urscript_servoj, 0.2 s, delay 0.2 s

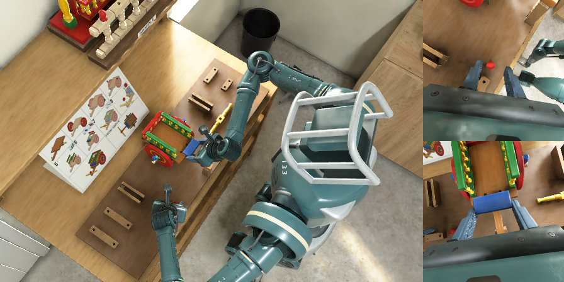R joints 81 7 -102 111 -137 92 108, 412 41 167, 58 0 -82, 0 -100 0, 67. L joints 56 75 -84 119 -94 43 -33, 377 229 104, 18 -49 -86, -94 -34 0, 42. Torso joints 465. Base. Camera 140 535 1547, 16 -37 -92, -84 -54 7
servoj([1.4171, 0.1225, -1.7844, 1.9413, -2.3879, 1.6030, 1.8934]) # right
rq_move(100) # right
servoj([0.9816, 1.3067, -1.4717, 2.0731, -1.6479, 0.7519, -0.5697]) # left
rq_move(157) # left
set_torso([0.465])
set_base([0.000, 0.000, 0.0000])

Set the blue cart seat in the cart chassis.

servoj([1.4177, 0.1359, -1.7825, 1.8829, -2.3898, 1.5529, 1.8419]) # right
rq_move(123) # right
set_base([0.000, 0.000, -0.0001])
